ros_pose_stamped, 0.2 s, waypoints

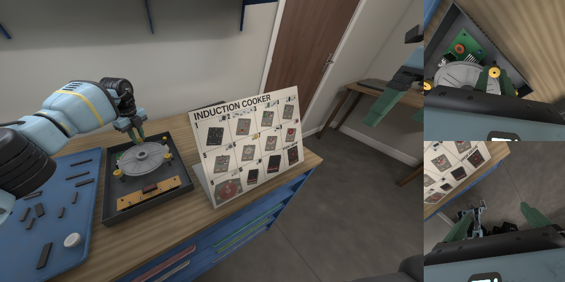R 402 -420 1155, 0 0 -100, 0 -100 0, 110. L 693 234 929, 0 0 -100, 81 -59 0, 24. Base. Camera 203 -11 1306, 75 -10 -65, -13 -99 0
right_pose: {position: {x: 0.4021, y: -0.4202, z: 1.1547}, orientation: {x: -1.000, y: 0.000, z: 0.000, w: 0.000}}
right_gripper: {position: 0.1100}
left_pose: {position: {x: 0.6934, y: 0.2335, z: 0.9285}, orientation: {x: 0.893, y: 0.451, z: 0.000, w: 0.000}}
left_gripper: {position: 0.0238}
base: {forward: 0.0000, left: 0.0000, turn_left: 0.000}

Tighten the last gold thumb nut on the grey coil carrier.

right_pose: {position: {x: 0.4020, y: -0.4201, z: 1.1548}, orientation: {x: -1.000, y: 0.000, z: 0.000, w: 0.000}}
left_pose: {position: {x: 0.6940, y: 0.2345, z: 0.9296}, orientation: {x: 0.974, y: 0.228, z: 0.000, w: 0.000}}
left_gripper: {position: 0.0000}
base: {forward: 0.0004, left: 0.0006, turn_left: 0.000}
